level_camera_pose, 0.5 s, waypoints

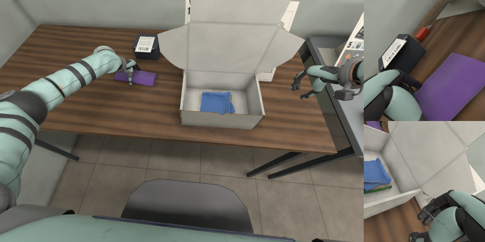R 355 380 303, 0 100 0, -29 0 96, 22, tips 13 22 104, 18 57 105, 4 57 105. L -231 554 543, 1 100 1, -28 1 -96, 60, tips 12 11 103, 13 -87 104, 6 -36 63. Base. Head 6 54. Camera 567, -1 88 47, 100 1 0
R589595326500600500471500596022t500500500i500500500m500500500 L442638386501600501472501404060t500500500i500500500m500500500 B500500500 E500500

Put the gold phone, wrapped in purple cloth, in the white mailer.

Rm500501499 L442640386501600501472501404059t500499500i500498499
